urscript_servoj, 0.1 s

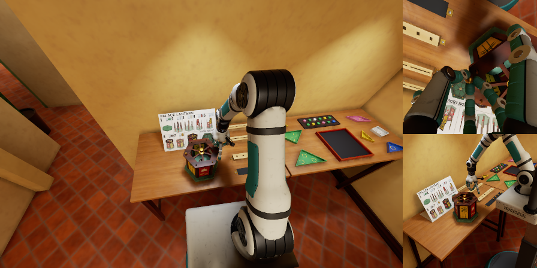R joints 1 33 112 -1 35 -61, 551 -8 1057, 0 -1 -100, 49 87 0, 10, tips 0 -12 146, 93 -30 143, 7 10 147, -8 11 146, -100 -32 140. Torso joints 873. Base. Camera 19 177 1816, 64 -8 -76, -13 -99 0
servoj([0.0154, 0.5690, 1.9568, -0.0101, 0.6116, -1.0627])
rq_move(239)
set_thumb([0.000, -0.012, 0.146])
set_index([0.093, -0.030, 0.143])
set_middle([0.007, 0.010, 0.147])
set_ring([-0.008, 0.011, 0.146])
set_little([-0.100, -0.032, 0.140])
set_torso([0.873])
set_base([0.000, 0.000, 0.0000])

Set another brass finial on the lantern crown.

servoj([-0.0752, 0.5803, 1.8864, -0.0033, 0.6696, -0.9970])
rq_move(255)
set_thumb([0.000, 0.009, 0.131])
set_index([0.089, -0.029, 0.145])
set_middle([-0.006, -0.008, 0.132])
set_ring([0.005, -0.006, 0.132])
set_base([0.000, 0.000, -0.0001])
